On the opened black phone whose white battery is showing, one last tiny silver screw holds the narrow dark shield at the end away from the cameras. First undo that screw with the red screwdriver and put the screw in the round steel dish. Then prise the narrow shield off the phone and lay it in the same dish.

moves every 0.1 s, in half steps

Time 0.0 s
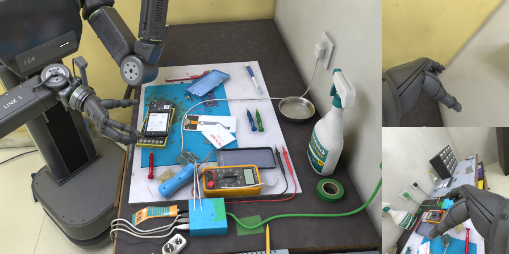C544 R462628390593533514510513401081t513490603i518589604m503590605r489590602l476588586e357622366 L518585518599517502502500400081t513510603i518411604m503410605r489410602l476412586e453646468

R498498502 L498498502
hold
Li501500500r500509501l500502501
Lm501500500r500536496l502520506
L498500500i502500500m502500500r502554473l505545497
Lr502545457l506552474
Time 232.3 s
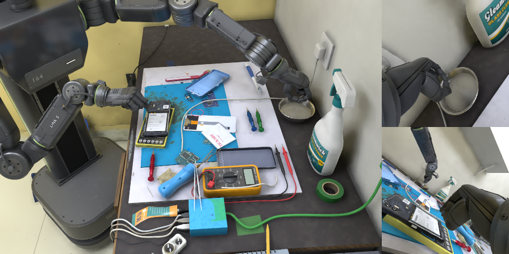C544 R460660434566575490574433490000t518537568i515540604m505536562r492534555l481533550e359687413 L576669446522597493407523529000t515466590i517455591m505462554r492465548l482465544e490614505

R498504500
L496498501
hold
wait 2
L495500493
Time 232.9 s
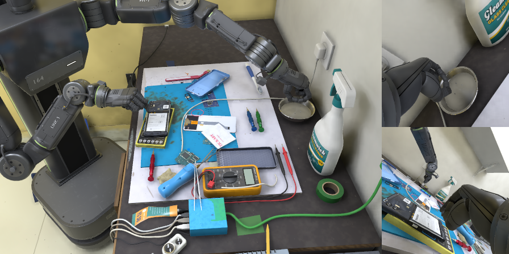C544 R460660434566575490574433490000t518537568i515540604m505536562r492534555l481533550e360688413 L576669446522597493407523529000t515466590i517455591m505462554r492465548l482465544e490615505

L493502485
L491506475
L492508467500502500500
L491512463
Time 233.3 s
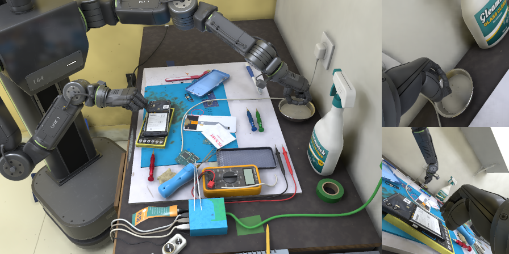C544 R460660434566575490574433490000t518537568i515540604m505536562r492534555l481533550e360688413 L576670444522597493407523529000t515466590i517455591m505462554r492465548l482465544e489616502

L492516465
L491522471
L492526477
L494526487
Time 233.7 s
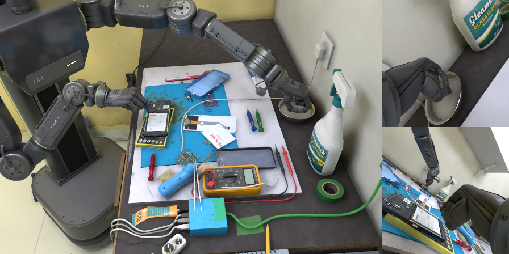C544 R460660434566575490574433490000t518537568i515540604m505536562r492534555l481533550e360688413 L575673438521597493407522530000t515466590i517455591m505462554r492465548l482465544e488620497

L495522493
L496516499
hold
L496502501
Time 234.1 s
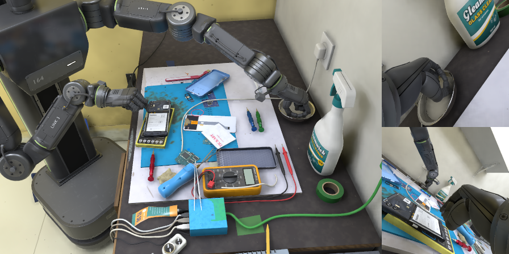C544 R460660434566575490574433490000t518537568i515540604m505536562r492534555l481533550e360688413 L575677437521597493407523530000t515466590i517455591m505462554r492465548l482465544e488622495

hold
hold
Lt500498499i500502499
Lt500499500i500501500
Lt500501500i500499500
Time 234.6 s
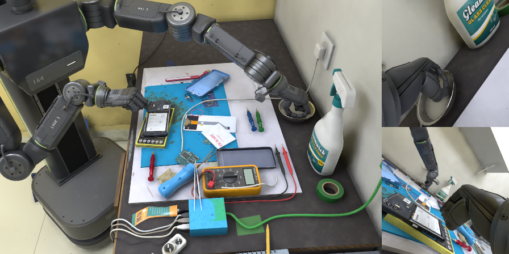C544 R460660434566575490574433490000t518537568i515540604m505536562r492534555l481533550e360688413 L575677437521597493407523530000t515466590i516455591m505462554r492465548l482465544e488622495

Lt500503500i500497500m500500502r500500501l500500501
L496498501t500505500i499495500m500501504
Li499496501m500501506r500503503l501502503
Lt500503501i499497501m500500505r500501505l501502503
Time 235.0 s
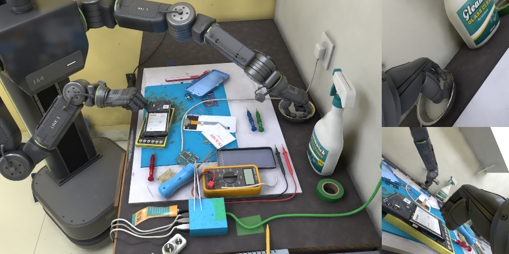C544 R460660434566575490574433490000t518537568i515540604m505536562r492534555l481533550e360688413 L575677437521597493407523530000t515470590i516451591m505463558r492465550l482466545e488622495

Lm500500504l500501502
Ll500500501
Lr500500502l500500501
Ll501501502
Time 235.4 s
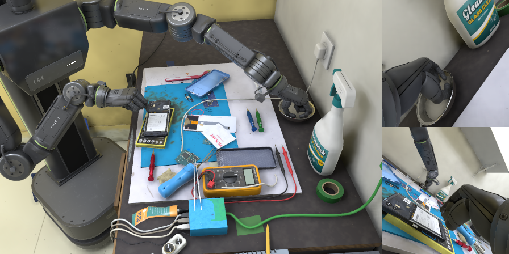C544 R460660434566575490574433490000t518537568i515540604m505536562r492534555l481533550e360688413 L575677437521597493407523530002t515471591i515450592m505464562r492466554l482467547e488622495

Ll500500501
Ll500500502
L496492501
L496486501
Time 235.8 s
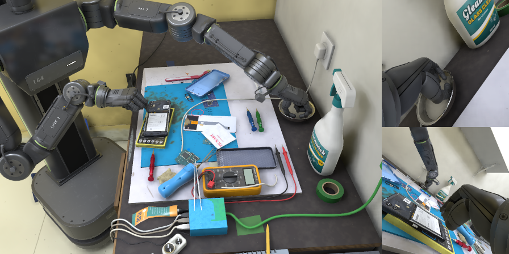C544 R460660434566575490574433490000t518537568i515540604m505536562r492534555l481533550e360688413 L575677437521597493407523530002t515471591i515450592m505464562r492466555l482467550e488622495

L496476501
L496466501
L496452501
L496444501
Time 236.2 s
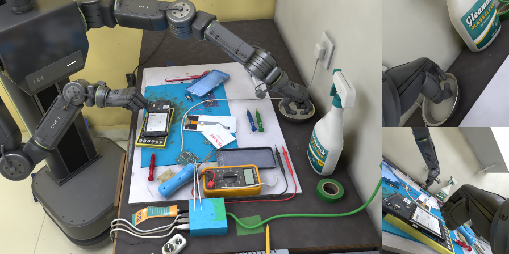C544 R460660434566575490574433490000t518537568i515540604m505536562r492534555l481533550e360688413 L575673437522597493407523530002t515471591i515450592m505464562r492466555l482467550e488620496

L496440501
L496442501
L496452501
L496464501
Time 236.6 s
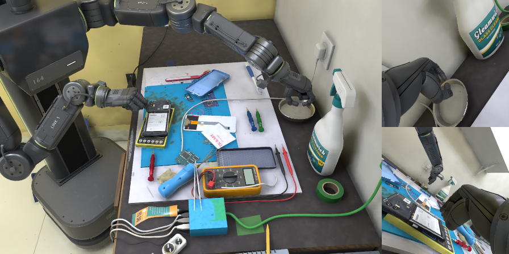C544 R460660434566575490574433490000t518537568i515540604m505536562r492534555l481533550e360688413 L575664437522597493407523530002t515471591i515450592m505464562r492466555l482467550e488615498

L496478501
L496486501
hold
hold
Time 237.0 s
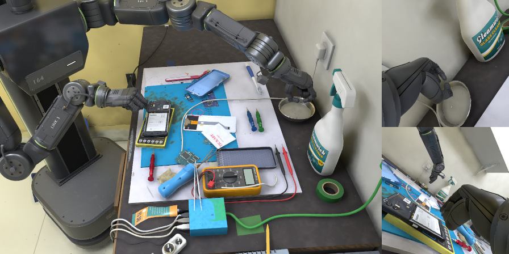C544 R460660434566575490574433490000t518537568i515540604m505536562r492534555l481533550e360688413 L575662437521597493407523530002t515471591i515450592m505464562r492466555l482467550e489614498

hold
hold
hold
hold
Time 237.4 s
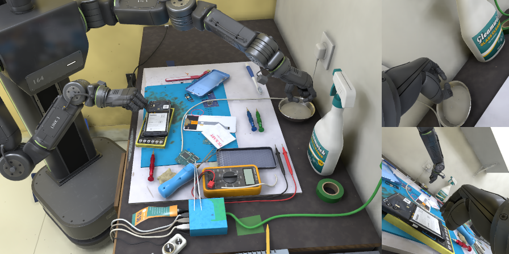C544 R460660434566575490574433490000t518537568i515540604m505536562r492534555l481533550e360688413 L575661437521597493407523530002t515471591i515450592m505464562r492466555l482467550e489614498

hold
hold
hold
hold
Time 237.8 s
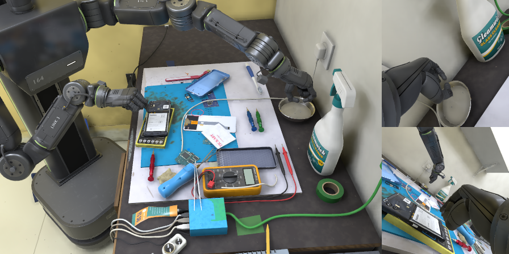C544 R460660434566575490574433490000t518537568i515540604m505536562r492534555l481533550e360688413 L575661437521597493407523530002t515471591i515450592m505464562r492466555l482467550e489614498

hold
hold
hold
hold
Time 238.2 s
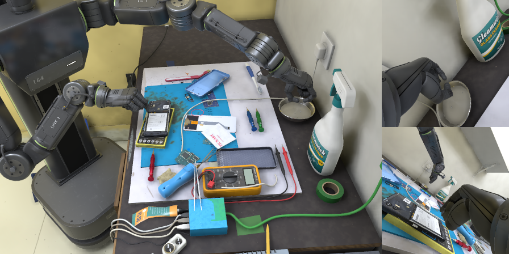C544 R460660434566575490574433490000t518537568i515540604m505536562r492534555l481533550e360688413 L575661437521597493407523530002t515471591i515450592m505464562r492466555l482467550e489614498

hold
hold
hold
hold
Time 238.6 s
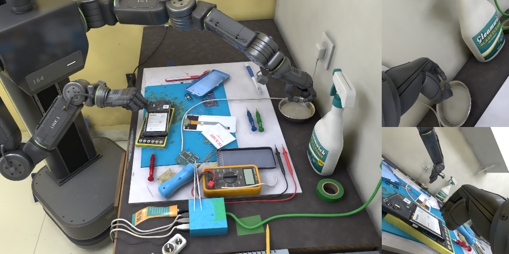C544 R460660434566575490574433490000t518537568i515540604m505536562r492534555l481533550e360688413 L575661437521597493407523530002t515471591i515450592m505464562r492466555l482467550e489614498

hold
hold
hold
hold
